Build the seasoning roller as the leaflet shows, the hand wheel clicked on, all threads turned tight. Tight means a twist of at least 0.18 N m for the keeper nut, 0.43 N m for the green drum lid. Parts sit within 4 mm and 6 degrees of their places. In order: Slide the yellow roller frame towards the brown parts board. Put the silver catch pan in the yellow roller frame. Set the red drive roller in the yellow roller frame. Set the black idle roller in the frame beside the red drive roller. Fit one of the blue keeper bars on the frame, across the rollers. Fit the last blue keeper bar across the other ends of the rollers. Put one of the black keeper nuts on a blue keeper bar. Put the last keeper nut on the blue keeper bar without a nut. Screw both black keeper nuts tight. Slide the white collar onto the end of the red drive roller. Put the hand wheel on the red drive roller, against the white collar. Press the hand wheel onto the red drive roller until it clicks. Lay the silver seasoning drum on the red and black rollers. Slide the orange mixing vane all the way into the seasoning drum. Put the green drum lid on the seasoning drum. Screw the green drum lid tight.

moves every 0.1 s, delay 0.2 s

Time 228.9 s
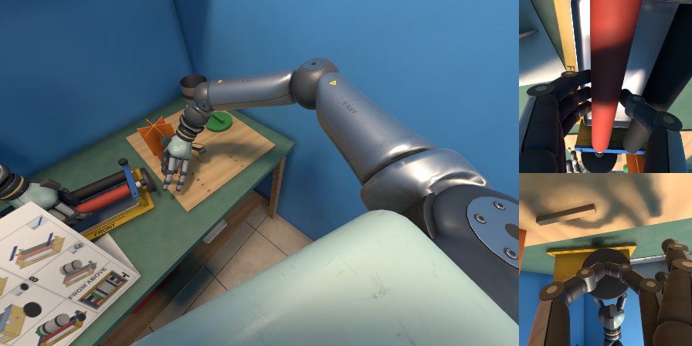C554 R423629349442571460557500418000t500491640i523574647m500504642r477573647e534552348 L370629311514599510442500582029t500524644i523478646m500477646r477477646e368535233 E473554

Rt500504499i500513494m500494497r500514494
Rt500521489i500514493m500469479r500514493
Rt500534477i500507496m500455458r500508496
Rt500530479i500497501m500461464r500498501
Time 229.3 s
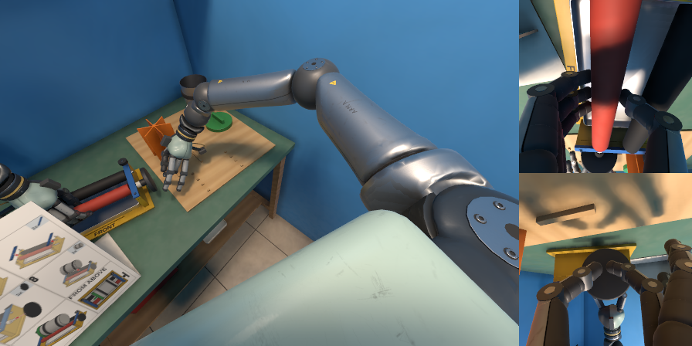C554 R423629349442571460557500418004t500487642i523578645m500508645r477577646e534552348 L370629311514599510442500582029t500524644i523478646m500477646r477477646e368535233 E473554

Rt500523484i500493504m500467472r500493504
Rt500517489i500493503m500473480
Rt500511493i500493503m500481487r500493503
Rt500505497i500493503m500489494r500493503
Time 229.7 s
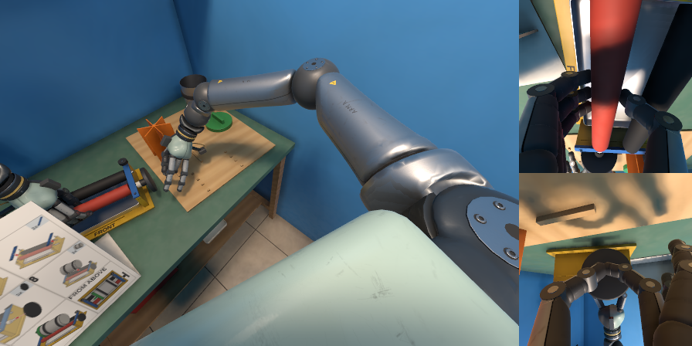C554 R423629349442571460557500418000t500493639i523580644m500503642r477580644e534552348 L370629311514599510442500582029t500524644i523478646m500477646r477477646e368535233 E473554

Rt500499500i500493503m500498499r500493503
Rt500494503i500493503m500507504r500494502
Rt500494502i500502499m500507504r500502499
Ri500511495r500510495
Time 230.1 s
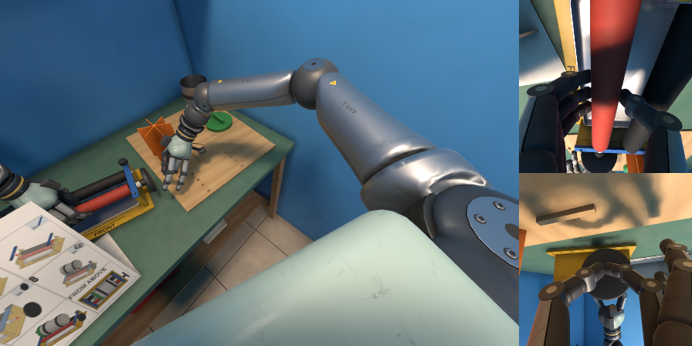C554 R423629349442571460557500418000t500491640i523572648m500505642r477572648e534552348 L370629311514599510442500582029t500524644i523478646m500477646r477477646e368535233 E473554

Rt500510496i500516493m500485492r500515493
Rt500526486i500513494m500463472r500512494
Rt500535476i500504498m500454455r500505498
Rt500528481i500495502m500463466r500494503
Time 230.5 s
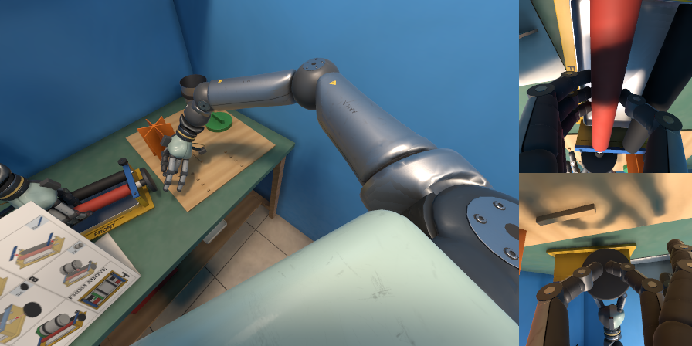C554 R423629349442571460557500418000t500490641i523582643m500504643r477582643e534552348 L370629311514599510442500582029t500524644i523478646m500477646r477477646e368535233 E473554

Rt500521486i500493504m500469475
Rt500515490i500493503m500475482r500493504
Rt500509494i500493503m500483489r500493503
Rt500503498i500493503m500491495r500493503
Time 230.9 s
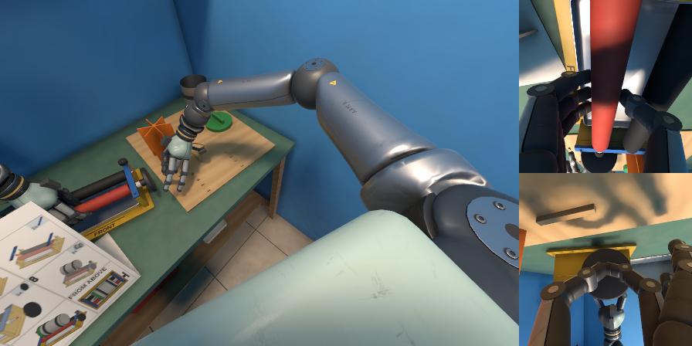C554 R423629349442571460557500418000t500493640i523581644m500503642r477580644e534552348 L370629311514599510442500582029t500524644i523478646m500477646r477477646e368535233 E473554

Rt500500499i500498501m500495497r500497501 Lt500479492i500512497m500511497r500512497
Rt500487502i500511495m500511503r500512494 Lt500501500i500501500m500501500r500501500
Rt500472504i500520489m500530506r500519490 Li500499500m500499500r500499500
Rt500468504m500535506r500525484
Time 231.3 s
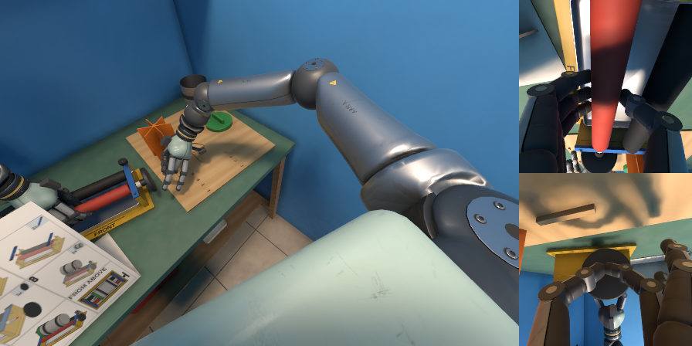C554 R423629349442571460557500418000t500491640i523574647m500504642r477574647e534552348 L370629311514599510442500582030t500524644i523477647m500476646r477477647e368535233 E473554

Rt500477503i500513491m500526503 Lt500500499
Rt500489501i500512491m500511500r500511491 Li500500499m500499500r500499500
Rt500497500m500502499r500506495 L502498499t500504500i500495500m500495500r500495500
Rt500501500i500507495m500499499 Lt500507501i500493500m500494500r500493500
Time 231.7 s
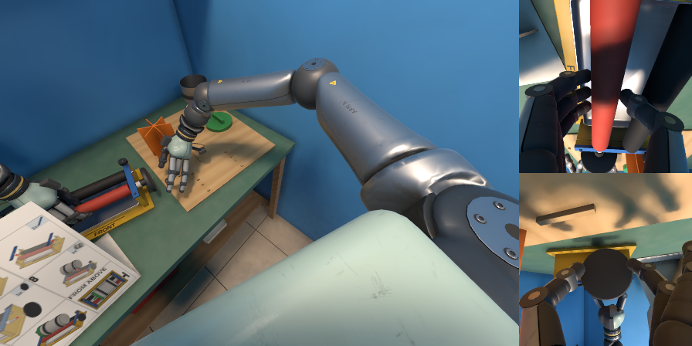C554 R423629349442571460557500418057t500462644i523594636m500537648r477598633e534552348 L370629311514599510442500582034t500527644i523475647m500475646r477475647e368535233 E473554

Rm500498499 Lt500507501r500495500
Rt500502500 Lt500504501i500497500m500498500
Rm500498500
hold
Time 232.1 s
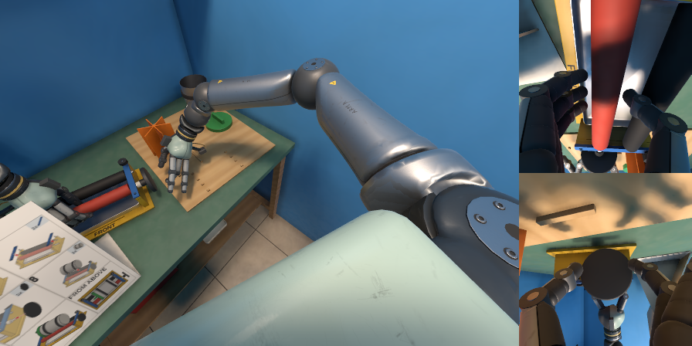C554 R423629349442571460557500418056t500462644i523602630m500536647r477603629e534552348 L370629311514599510442500582045t500532644i523469647m500469647r477469647e368535232 E473554

Rt500502501
Rm500499500
hold
Rt500501500
R505492498502502499500t500501500m500499499 L501492499
R510478494506506497500e516481505 L501478500
R518463488509510495500e526467504 L503462500e504482501
R526452482512514494500 L504449500500501501500
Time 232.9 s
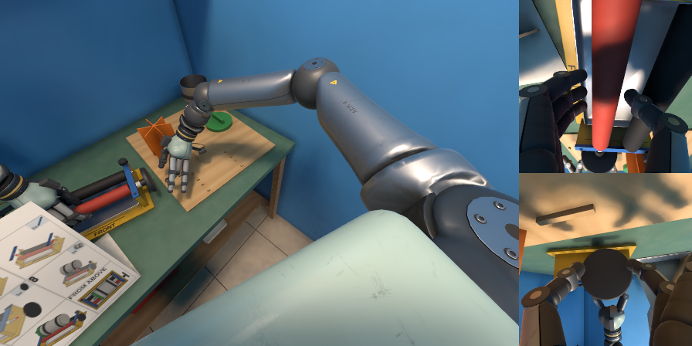C554 R424628349442571461556501417052t500464645i523601630m500534647r477603629e536551349 L370628311514599510442500582046t500533645i523469647m500469647r477469647e368534232 E473554

R531446480515516493500 L508442502501502502500e509469502
R533446478515516493500 L514442504502503502500e512466502
R533447478515516493500 L520443508502504503500e515463504
R533450478515517493500 L523446509502504504500e517464506
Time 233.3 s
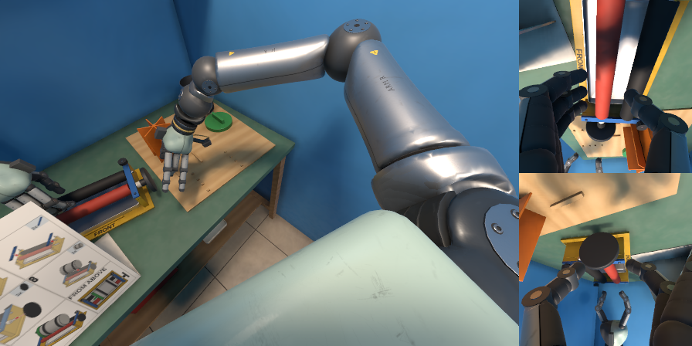C554 R433609343443581486539512409051t500465645i523601630m500533646r477603629e549535350 L371608312513599510443499582046t500533645i523469647m500469647r477469647e370524230 E473554

R528458480515516493500 L527447511503505504500e520463505
R521473485512514494500 L529448511503505504500e523464507
R512485491508509496500 L531449512503505505500e527463508
R506495496504504498500 L533450513503506505500e529464509
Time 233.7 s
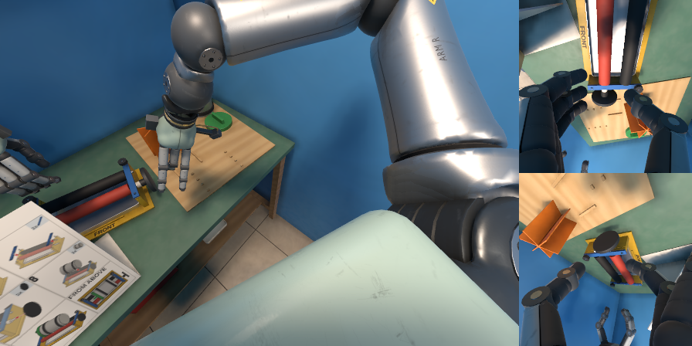C554 R445589336449585515520529406051t500465645i523601630m500533646r477603629e551514343 L379587315509599513448493585046t500533645i523469647m500469647r477469647e377508231 E473554

L534452514503506505500e529469510
L535451515503505505500e535467509
L536453514503506506500e538469509
L536455513503506506500e536474511
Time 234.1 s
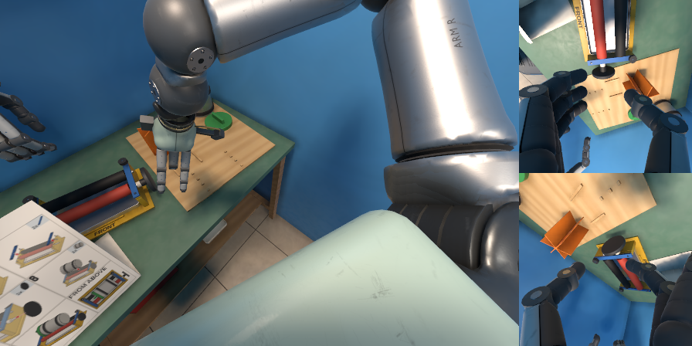C554 R450584333455584529511538408051t500465645i523601630m500533646r477603629e548507340 L394562322502598518457485589046t500533645i523469647m500469647r477469647e389493234 E473554

L534462512503506506500
L527474510503506506500
L518486507502505504500
L508495503
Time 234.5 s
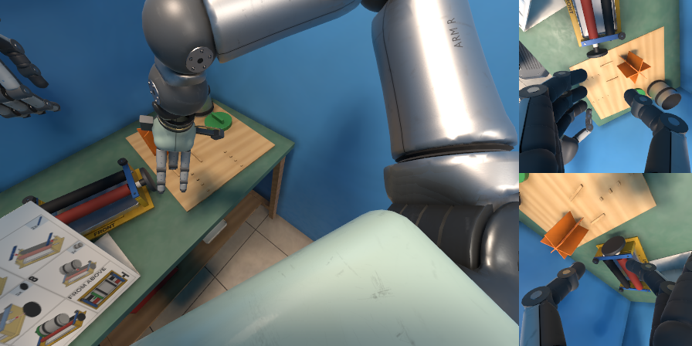C554 R450584333455585529511538408051t500465645i523601630m500533646r477603629e547507340 L408544329495597522467478592046t500533645i523469647m500469647r477469647e404481237 E473554

hold
hold
L500499498
hold
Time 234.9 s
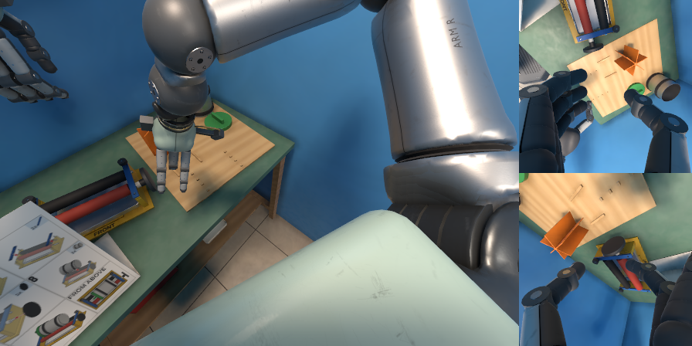C554 R450584333455585529512538408051t500465645i523601630m500533646r477603629e547507340 L413540331492597524472475593046t500533645i523469647m500469647r477469647e408479238 E473554

hold
hold
L500500498
hold
hold
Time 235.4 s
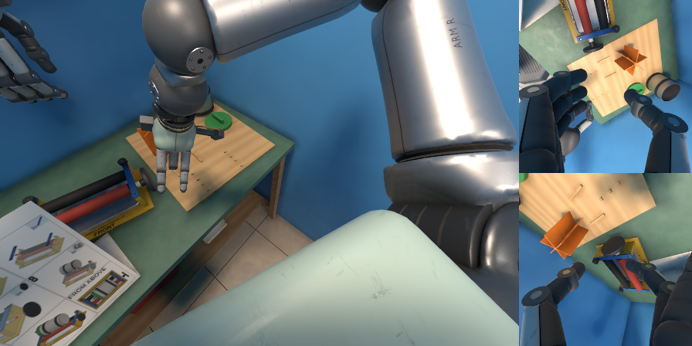C554 R450584333455585529512538408051t500465645i523601630m500533646r477603629e547507340 L413540331493597524472475593046t500533645i523469647m500469647r477469647e408479238 E473554

L501499499
hold
R501495499e500496500 L501495499e502496502
R501488499e500489500 L501488499e501489502
R501480499e500482500 L501480499e501482502
